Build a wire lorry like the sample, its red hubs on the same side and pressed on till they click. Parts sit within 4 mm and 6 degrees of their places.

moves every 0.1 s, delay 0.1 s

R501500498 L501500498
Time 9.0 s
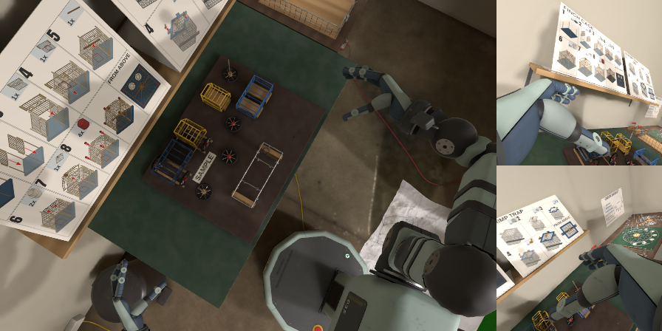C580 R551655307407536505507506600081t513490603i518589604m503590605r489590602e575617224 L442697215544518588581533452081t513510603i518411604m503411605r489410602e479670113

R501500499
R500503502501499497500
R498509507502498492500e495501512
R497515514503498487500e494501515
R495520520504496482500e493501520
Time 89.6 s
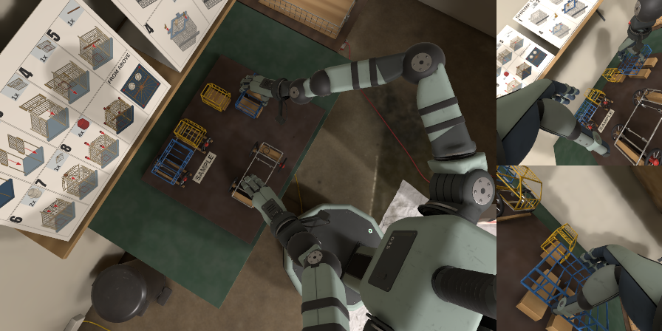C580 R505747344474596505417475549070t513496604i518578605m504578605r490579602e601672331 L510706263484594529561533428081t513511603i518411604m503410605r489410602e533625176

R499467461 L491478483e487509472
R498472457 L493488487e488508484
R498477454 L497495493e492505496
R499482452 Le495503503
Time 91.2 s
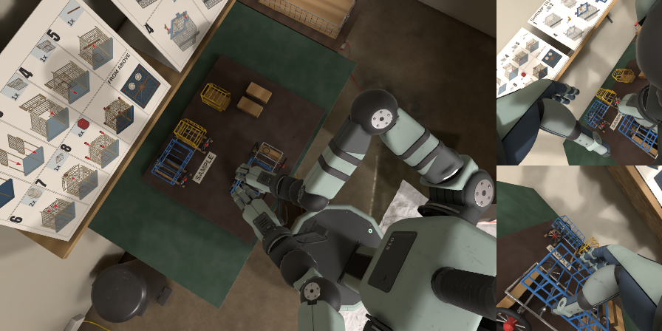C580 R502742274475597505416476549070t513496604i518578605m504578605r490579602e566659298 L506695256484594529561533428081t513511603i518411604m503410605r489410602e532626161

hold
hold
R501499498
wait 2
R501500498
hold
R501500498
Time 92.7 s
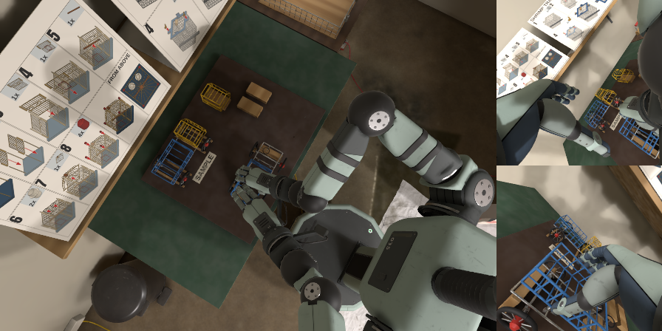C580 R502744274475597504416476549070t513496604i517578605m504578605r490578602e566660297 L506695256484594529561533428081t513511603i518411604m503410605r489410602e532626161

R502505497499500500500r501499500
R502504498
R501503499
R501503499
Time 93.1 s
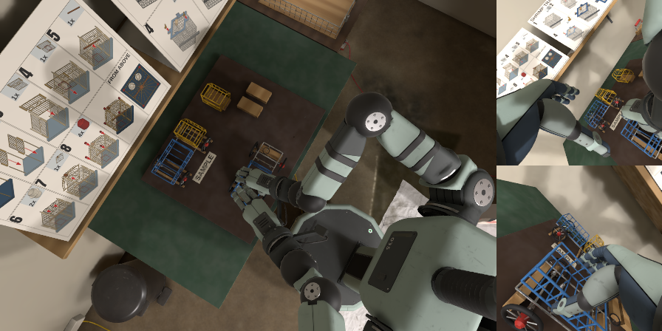C580 R502746273475597503416477549070t513496604i517578605m504578605r490579602e565661298 L506695256484594529561533428081t513511603i518411604m503410605r489410602e532626161

R501503498
R501504498
R501505498
R502505498
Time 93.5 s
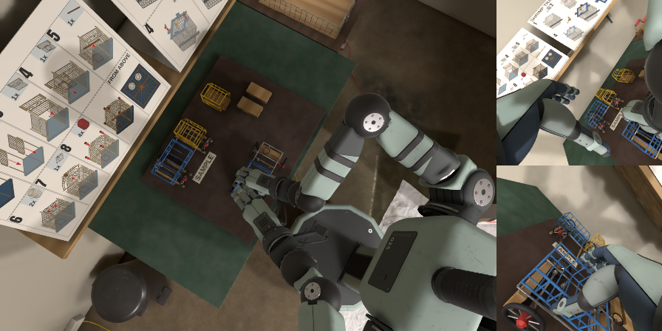C580 R502748273475597503416477549069t513496604i517578605m504578605r490579602e564663298 L506695256484594529561533428081t513511603i518411604m503410605r489410602e532626161

R502504499
R501503498
R501502498
hold
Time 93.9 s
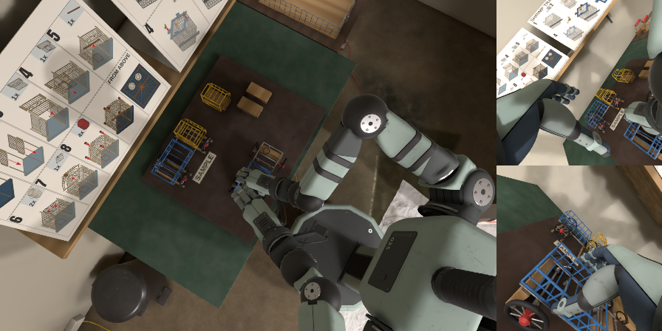C580 R502750273475597503416477549069t513496604i517578605m504578605r490579602e564664297 L506695256484594529561533428081t513511603i518411604m503410605r489410602e532626161

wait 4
R502500499
hold
hold
hold
Rt500505501i500497500m500498500r500499500
Rt500499500i500499500m500499500r500500501
Ri500501500m500501500r500501500
hold
Rt500500501i500501500m500502500r500502500
Rt500499500i500501500m500502500r500502500
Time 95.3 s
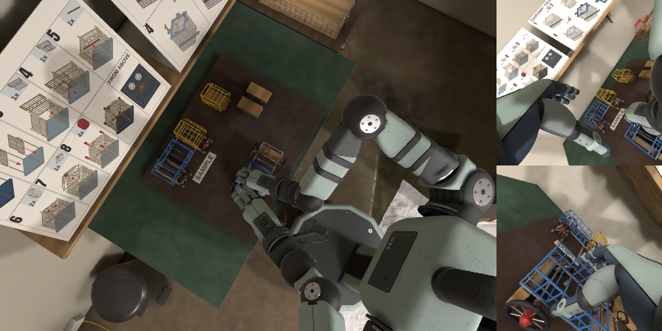C580 R502750273475597503416477549073t513494604i517580605m504579605r490579603e564664297 L506695256484594529561533428081t513511603i518411604m503410605r489410602e532626161

Rt500496499i500506500m500505500r500506500
Rt500495499i500508500m500507500r500506500
Rt500496499
Rt500499500i500502500r499503499
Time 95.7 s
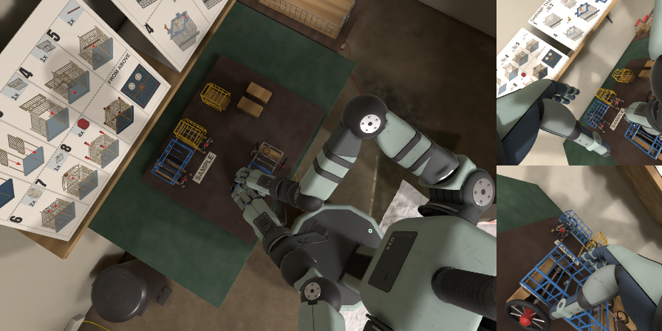C580 R502750273475597503416477549081t513490603i517587605m504585605r490586603e564664297 L506695256484594529561533428081t513511603i518411604m503410605r489410602e532626161

Rt500502501
Ri500499501
R501499498t500502501
R501497498
R503493498
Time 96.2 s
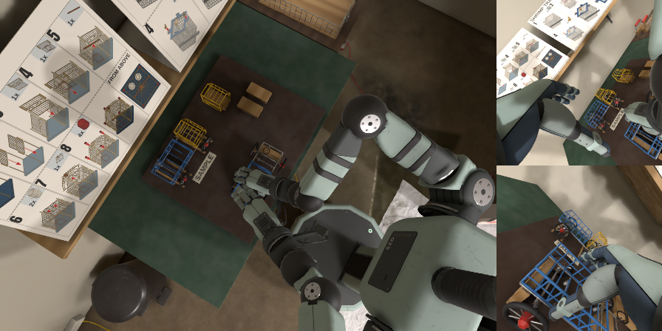C580 R502750273475597503416477549081t513491604i517587605m504587605r489588602e564664297 L506695256484594529561533428081t513511603i518411604m503410605r489410602e532626161

R505487499
R505482500
R505478503
R501480512e514493515
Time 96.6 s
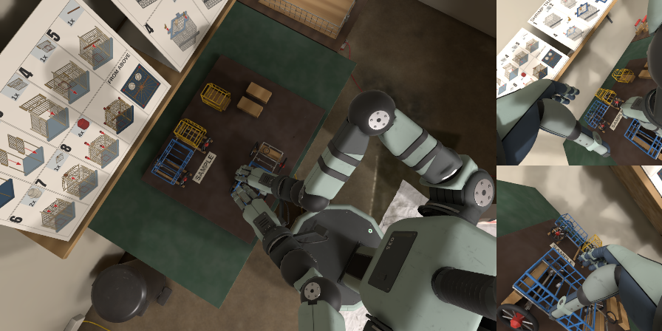C580 R504743274474597503416476549081t513492604i517587605m504587605r489588602e566660298 L506695256484594529561533428081t513511603i518411604m503410605r489410602e532626161

R495486523501500500500e516500523
R490493533 L501501499
R485499541 L501501499
R483502544501500501500
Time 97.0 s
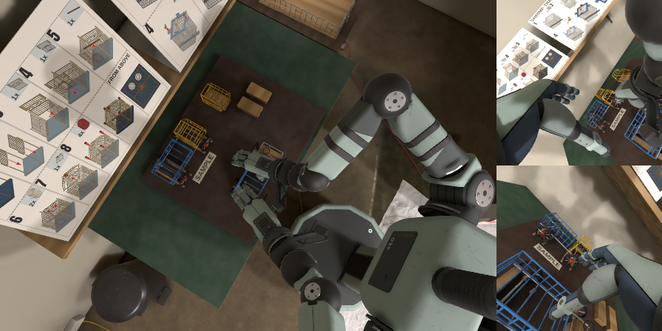C580 R500738286475597504416476549081t513492604i517587605m504587605r489588602e573657306 L506695256484594529561533428081t513511603i518411604m503410605r489410602e532626161

R483503545
R483503544501500501500
R483502544
R482502544500500502500
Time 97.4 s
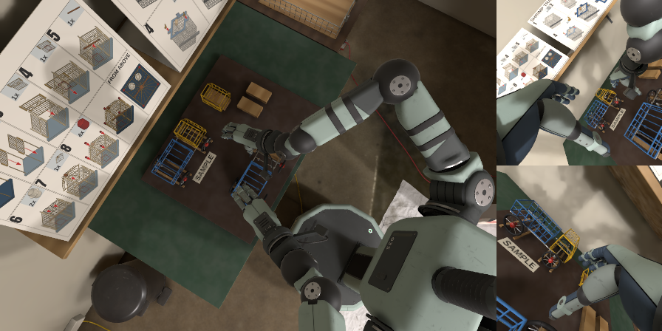C580 R492739307473596505416475549081t513492604i517587605m504587605r489588602e580661315 L506695256484594529561533428081t513511603i518411604m503410605r489410602e532626161

R482502544
R483502544501500501500
R482502544
R483502541501500501500e489523499
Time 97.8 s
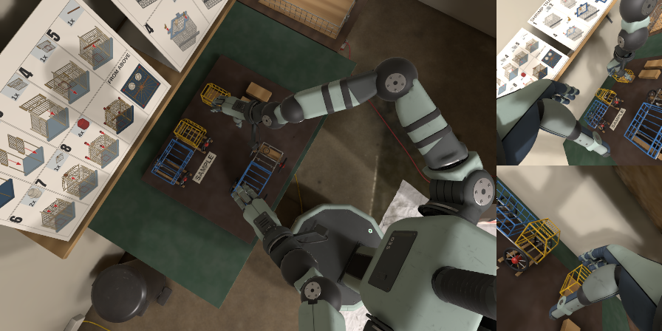C580 R484740328472596505417473548081t513492604i517587605m504587605r489588602e581666319 L506695256484594529561533428081t513511603i518411604m503410605r489410602e532626161

R485502538
R489501531501500501500
R493500519
R497500509500500501500
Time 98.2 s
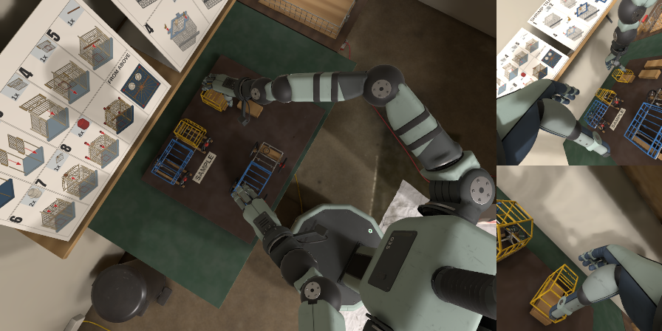C580 R477741344471596506417472548081t513492604i517587605m504587605r489588602e578673318 L506695256484594529561533428081t513511603i518411604m503410605r489410602e532626161

R499500502
R501499499
hold
hold
R501502499t500498499i500502499m500503500r500502500
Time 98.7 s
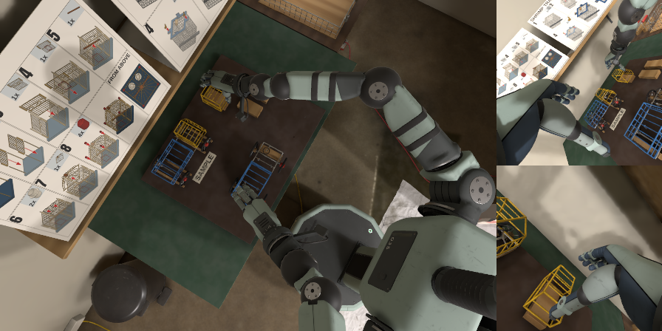C580 R476741346471595506417471548081t513492604i517587605m504587605r489588602e577675318 L506695256484594529561533428081t513511603i518411604m503410605r489410602e532626161

R500506499501500500500
R499512499
R497517499501500501500i500501500
R496520500
